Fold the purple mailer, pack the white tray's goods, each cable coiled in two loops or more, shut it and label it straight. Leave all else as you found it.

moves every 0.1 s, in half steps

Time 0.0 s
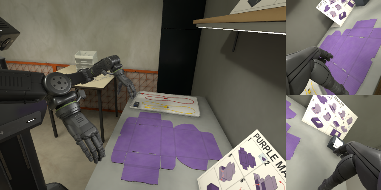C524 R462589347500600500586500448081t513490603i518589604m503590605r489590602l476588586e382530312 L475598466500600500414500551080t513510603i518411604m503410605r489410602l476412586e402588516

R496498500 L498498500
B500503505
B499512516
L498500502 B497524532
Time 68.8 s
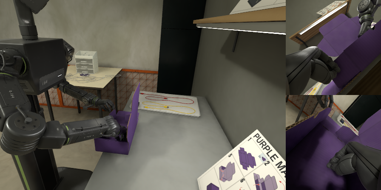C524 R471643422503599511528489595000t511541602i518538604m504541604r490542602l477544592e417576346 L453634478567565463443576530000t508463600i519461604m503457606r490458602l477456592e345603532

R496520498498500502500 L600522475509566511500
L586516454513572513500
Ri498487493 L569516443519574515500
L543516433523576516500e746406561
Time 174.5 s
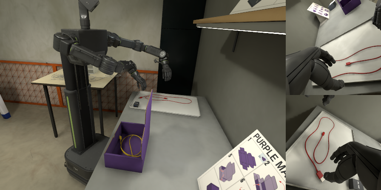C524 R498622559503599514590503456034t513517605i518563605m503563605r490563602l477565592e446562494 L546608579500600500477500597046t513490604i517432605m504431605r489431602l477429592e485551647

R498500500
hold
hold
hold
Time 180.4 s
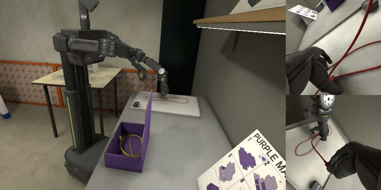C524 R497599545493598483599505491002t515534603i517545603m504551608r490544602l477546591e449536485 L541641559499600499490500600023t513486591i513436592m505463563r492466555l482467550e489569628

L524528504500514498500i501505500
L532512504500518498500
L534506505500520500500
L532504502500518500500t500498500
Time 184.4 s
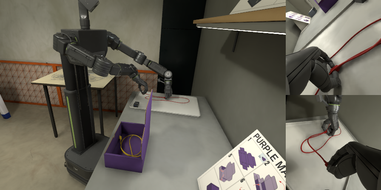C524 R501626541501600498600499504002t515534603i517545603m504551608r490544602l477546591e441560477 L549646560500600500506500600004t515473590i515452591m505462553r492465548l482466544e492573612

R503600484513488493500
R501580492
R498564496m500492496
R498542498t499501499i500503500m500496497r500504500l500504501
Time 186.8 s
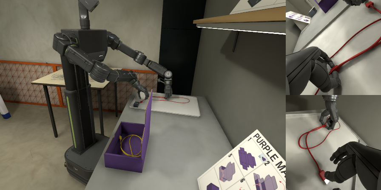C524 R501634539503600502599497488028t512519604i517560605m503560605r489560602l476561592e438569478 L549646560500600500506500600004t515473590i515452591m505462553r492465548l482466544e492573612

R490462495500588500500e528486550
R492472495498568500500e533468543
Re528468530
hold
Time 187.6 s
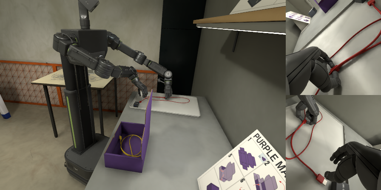C524 R501629538504600500589497454028t512519604i517560605m503560605r489560602l476561592e442565485 L549646560500600500506500600004t515473590i515452591m505462553r492465548l482466544e492573612

hold
hold
R498498498
hold
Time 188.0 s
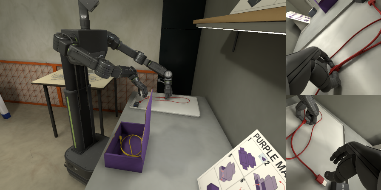C524 R501629538504600500589497454028t512519604i517560605m503560605r489560602l476561592e442565485 L549646560500600500506500600004t515473590i515452591m505462553r492465548l482466544e492573612

hold
hold
hold
R484520501500496500500t500501500r500499500l500499500e486526497
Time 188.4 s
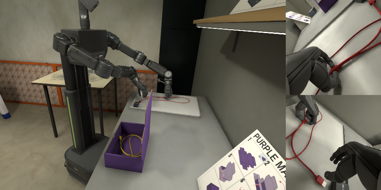C524 R501629538504600500589497454028t512519604i517560605m503560605r489560602l476561592e442565485 L549646560500600500506500600004t515473590i515452591m505462553r492465548l482466544e492573612

R472540502500494500500t501506499i500497500m500499500e470552496
R464556503500492500500t500501500i500499500m500500501e462566497
R468558504500492498500t500505499i500497500m500498500e464558499
R476556502t500498501i500501500m500499500
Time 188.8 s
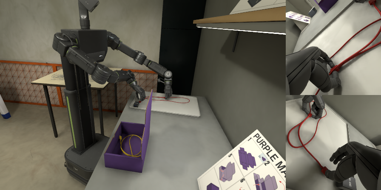C524 R496638539504600500591496458023t513523604i517557605m503558605r490559602l476561592e437573484 L549646560500600500506500600004t515473590i515452591m505462553r492465548l482466544e492573612

R486548501
R492532499i500501500e485526509
Rt500499500
R496510498t500503500i500498500m500497500r500497500l500497500
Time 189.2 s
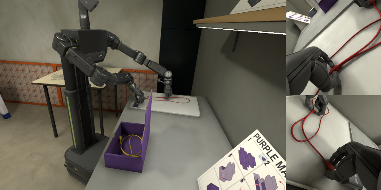C524 R495642539504600500591496459024t512522604i517559605m504558605r490559602l476561592e435577485 L549646560500600500506500600004t515473590i515452592m505462553r492465548l482466544e492573612

R498510498500500500500t500504500i500496500m500495500r500495500l500495500
Ri500496500m500495500r500495500l500494500
Ri500496500m500495500r500495500l501494500
Rt501504500i500496500m500495500r500495500l501494500
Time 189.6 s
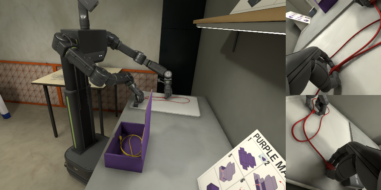C524 R495642539504600501591497459017t512523604i517554605m504552605r490552602l477553592e435578485 L549646560500600500506500600004t515473590i515452592m505462553r492465548l482466544e492573612

Ri500496500m500495500r500495500l500494500
Rt501504500i500495500m500495500r500495500l500494500
Rt501500500i500495500m500494500r500495500l500494500
Rt501504499i500499499m500499499l500498500
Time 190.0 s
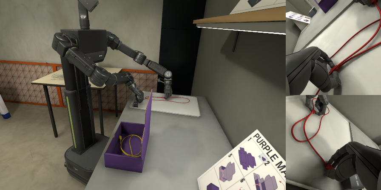C524 R495642539504600501591497459014t512522605i518550606m503547606r489546602l477546592e435578485 L549646560500600500506500600004t515473590i515452592m505462553r492465548l482466544e492573612

Rt501511497i500497498m500499498
Rt502517496i500495498m500498498
Rt502517495
hold
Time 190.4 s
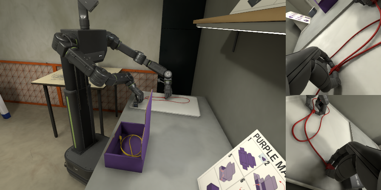C524 R495642539504600501591497459012t512525604i518550605m503548605r490545602l477547592e435578485 L549646560500600500506500600004t515473590i515452592m505462553r492465548l482466544e492573612

Ri499493498m500495499r500499500l500499500
Rt502515496m500495498
hold
hold
hold
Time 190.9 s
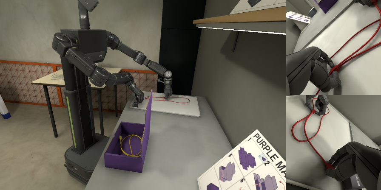C524 R495642539504600501591497459011t512525604i517550605m503548605r489544602l477546592e435578485 L549646560500600500506500600004t515473590i515452592m505462553r492465548l482466544e492573612

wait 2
R498504496
R498484496
R500456498e515472487
R498428498498496500500t500514496i500492497e534434478
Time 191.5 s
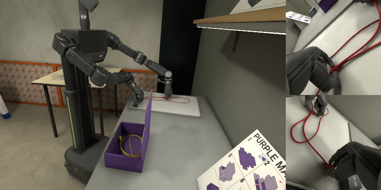C524 R495639539504600500591497459011t513526604i517551606m503548605r489544602l477546592e435577484 L549646560500600500506500600004t515473590i515452591m505462553r492465548l482466544e492573612

R496410498498492502500e548400474
R490398495495482508500e552370470
R486390493493472512500e548348470
R485382489491464513500e542326475
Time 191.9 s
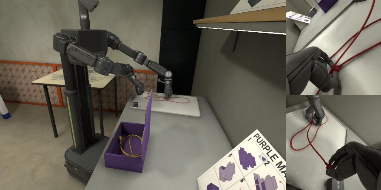C524 R494623538501600498595499469012t512525604i517550605m503548605r489544602l477546592e443559480 L549646560500600500506500600004t515473590i515452591m505462553r492465548l482466544e492573612

R483386489489462515500e529324482
R485416491491472511500e517370491 Le505496492
R488450493e506426498
Re502466500
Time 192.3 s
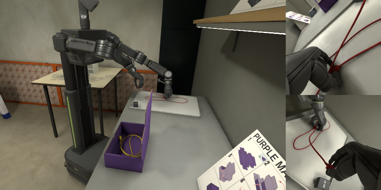C524 R493610537496600494598503483011t512525604i517550605m503548605r489544602l477546592e446537477 L549646560500600500506500600004t515473590i515452591m505462553r492465548l482466544e492572612

hold
hold
R498498500
R494498496
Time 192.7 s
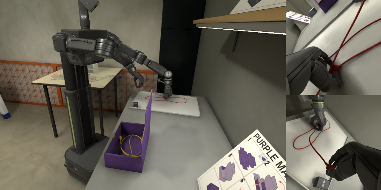C524 R492610537496600493598503483011t512525604i517550605m503548605r489544602l477546592e446536477 L549646560500600500506500600004t515473590i515452591m505462553r492465548l482466544e492572613

R474490466504504500500 L498492500500492506500
R453480430506508498500 L498486500499482510500
R435474403508510499500e445476402 L498478500499474514500e502498504
R428470392508510499500e435456399 L496476498499472514500e501492514
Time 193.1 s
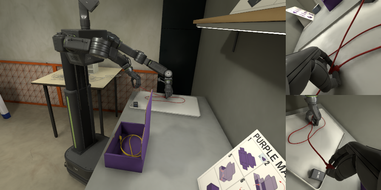C524 R486607526496600497598503479011t512525604i517550605m503548605r489544602l477546592e442534468 L549644560495600499497501600004t515473590i515452592m505462553r492465548l482466544e492572614

R424470388508510499500e425442402 L496476500499470514500
R424468390508512499500e417446407 L498476502499470514500
R422468390508512499500e401458404 L498476502497470516500
R422470388508512499500 L498476500497472516500
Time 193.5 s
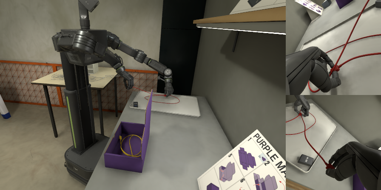C524 R475602509498600502596503474011t512525604i517550605m503548605r489544602l477546592e429526453 L549641560487599497480501598004t515473590i515452592m505462553r492465548l482466544e492570617

R422470386508512499500 L498482500499480512500
R422470386508512499500 L496488498500488506500
R422470388508512499500
R422468388508512499500
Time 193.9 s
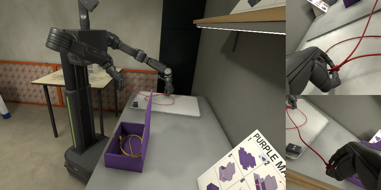C524 R463598491499600506595503468011t512525604i517550605m503548605r489544602l477546592e407523438 L549639560483598495473500596004t515473590i515452592m505462553r492465548l482466544e492569619

R424470390508512499500e316514446
R424470390508512499500e306530463
R424470390508512499500e303540483
R422470388508512499500t499514496e307542505
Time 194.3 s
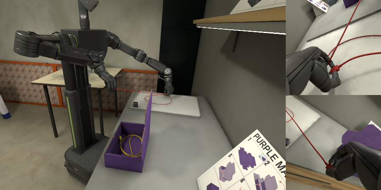C524 R451593473501599511592504462011t513526604i517551605m503548605r489544602l477546592e376527431 L549639559483598495473500596004t515473590i515452592m505462553r492465548l482466544e492569619

R422470388508512499500e316542524
R428464394506512498500 L498490502
R448432424504508498500r500498499 L498450502
R475394454498500496500 L496406500
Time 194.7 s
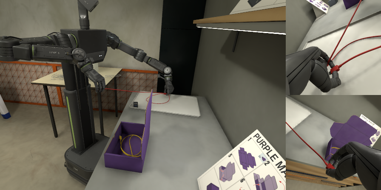C524 R441585458503599515590504457012t512526604i517551605m503549605r489544602l477546592e349533435 L548635559483599495473500596004t515473590i515452592m505462553r492465548l482466544e492568620

R504370470486486493500 L485384491500496498500
R526362470475470488500 L468386477502492498500
R541364463463456483500 L447402462502486496500
R552368454455444479500 L432416449502482494500
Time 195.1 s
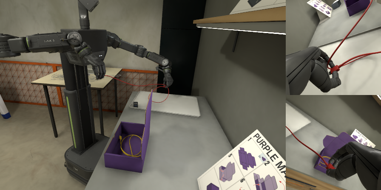C524 R446564452508600502596493472012t511526604i517551605m503549606r489543602l477546592e347531436 L544618556486599496468499595004t515473590i515452592m505462553r492465548l482466544e492561629

R556372448450440476500 L422426442502480494500e499460534
R558374444448438476500 L418428438502480494500
R558374444448438476500e529462494 L418432438502480494500
R556380448450440476500t501514495m501493497 L418432438502480494500
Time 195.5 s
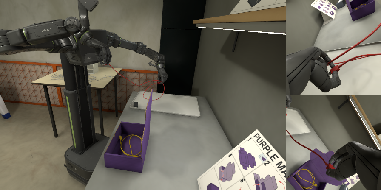C524 R456544443523595480597478510012t511526604i517551605m503549606r489543602l477546592e351526435 L531607546490599497458499591004t515473590i515452592m505462553r492465548l482466544e492555634

R539410461463456481500 L418432438502478494500
R522448478 L418432438503478492500
L418432438503478492500
R500492498 L420430438503478492500
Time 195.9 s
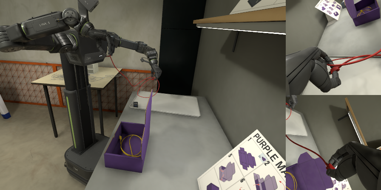C524 R460535438532591473593475527011t511526604i517550605m503549606r489543602l477546592e354523434 L519596536495600498448499585004t515473590i515452592m505462553r492465548l482466544e494553632

R498498502498498498500 L420430438502478494500
L420430438502478494500e531480434
L420432438502478494500e536456424
Rt502514496r500501500 L424436442503480492500e536434421
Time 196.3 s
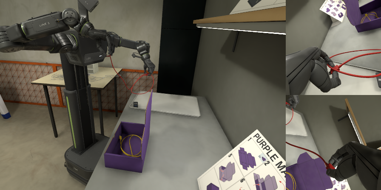C524 R460535438533590473593474528011t511526604i517550605m503549606r489543602l477546592e354523434 L506585525498600499438500579004t515473590i515452592m505462553r492465548l482466544e498550622

R498498502 L445452460502486494500e525446436
L467472479e513468461
L486488493e505486482
hold
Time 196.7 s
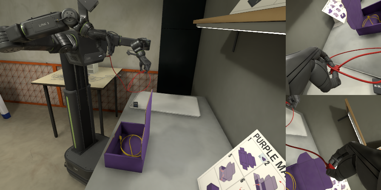C524 R460535438533590473593474528012t512526604i517550605m504549606r489544601l477546592e354523434 L501581521500600500434500576004t515473590i515452592m505462553r492465548l482466544e501543614

hold
hold
hold
hold
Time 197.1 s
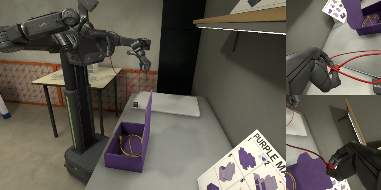C524 R460535438533590473593474528012t512526604i517550605m504549606r489544601l477546592e354523434 L501581521500600500435500576004t515473590i515452592m505462553r492465548l482466544e502543614

R498498504 L500500504
R498500506
hold
hold
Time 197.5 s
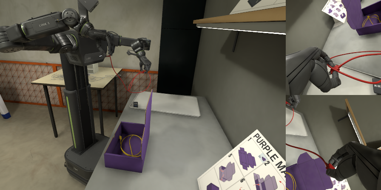C524 R460535439533590473593474528012t512526604i517550605m504549606r489544601l477546592e354523434 L501581521500600500435500576004t515473590i515452592m505462553r492465548l482466544e501543614

R500498504
hold
Rr500501501
hold
B500498501
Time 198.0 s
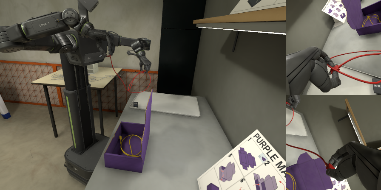C524 R460535439533590473593474528012t512526604i517550605m504549606r489545602l477546592e354523434 L501581521500600500435500576004t515473590i515452592m505462553r492465548l482466544e501543614

B501494502
B502487504
R496500498 B502480507
B503473509
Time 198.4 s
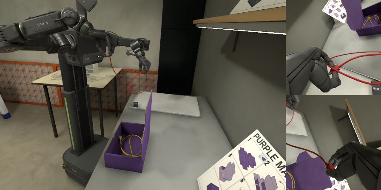C524 R460535435534590473592475529012t512526604i517550605m504549606r489545602l477546592e353523429 L500581518500600500433500574004t515473590i515452592m505462553r492465548l482466544e499543611

B504467511
B505462513
B506457516
Rt502514496r500499500 B507452517
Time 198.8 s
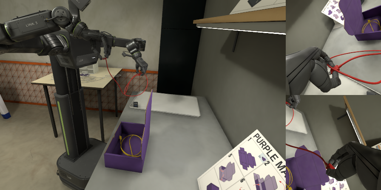C524 R459535421535590475591474533012t512526604i517550605m504549606r489545602l477546592e353523413 L495581506500600500430500572004t515473590i515452592m505462553r492465548l482466544e491543600

B508447519
B508443520
B508440521
B508438521
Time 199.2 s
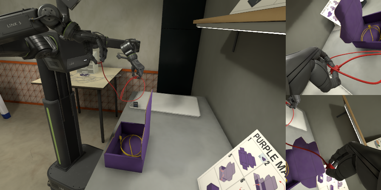C524 R458535401536590477589474539012t512526604i517550605m504549606r489544602l477546592e353523388 L489581488500600500426500567004t515473590i515452592m505462553r492465548l482466544e480543583

B509436522
B509435523
B509435523
B509435523
